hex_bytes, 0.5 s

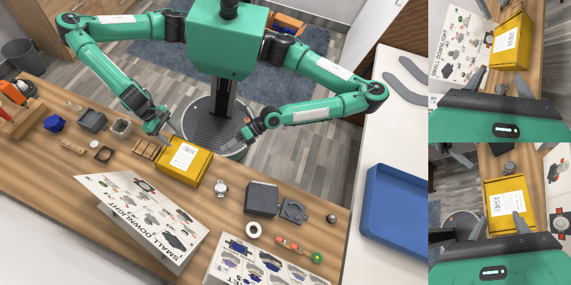R -128 803 451, 55 80 -25, -42 0 -91, 59. L 81 814 416, -78 51 -36, 26 79 55, 70. Base. Camera 964, 4 88 47, 100 -5 0

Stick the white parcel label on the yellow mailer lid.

74C85A5868008008005E08067FF8038008008005C6800800800
